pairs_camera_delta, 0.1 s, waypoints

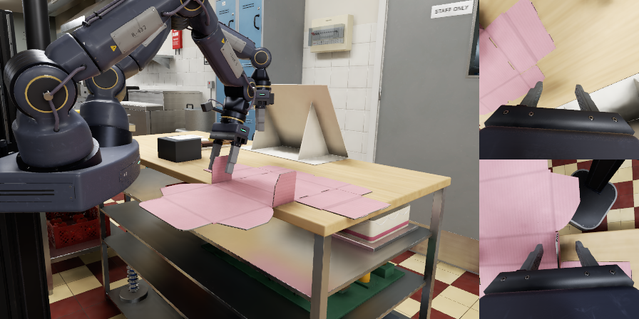R -51 22 976, -23 97 -8, -64 -9 77, 65. L 68 -109 1217, -1 99 13, -6 -13 99, 65. Base. Camera 1103, 1 -98 -20

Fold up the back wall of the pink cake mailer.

R: position x=+1 y=+0 z=+0 rotation rx=+0.3 ry=+0.2 rz=-0.3 grip=-40 | L: position x=+0 y=+1 z=+0 grip=-1 | base forward=+0 left=+0 turn_left=+0.0
